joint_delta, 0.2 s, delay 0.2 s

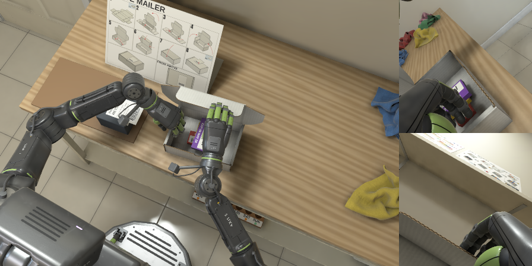R joints 33 36 -48 119 -34 -39 76, 560 -76 1046, 85 31 -43, 41 11 90, 23, tips 14 27 124, 19 65 125, 4 65 125, -13 63 122, -28 62 109. L joints 56 28 -53 86 84 -76 -45, 494 55 887, 1 -3 -100, -2 100 -3, 24, tips 15 -28 124, 21 -67 125, 4 -66 125, -13 -64 122, -28 -64 110. Torso joints 409. Base. Camera 126 -263 2058, 32 18 -93, 48 -88 0

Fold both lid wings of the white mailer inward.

R608581466594754373430503t500499500i502502500m500503500r500505500l501507500 L490544527556523526586503t500502500i500499500m500498500r500496500l501494500 B500500500
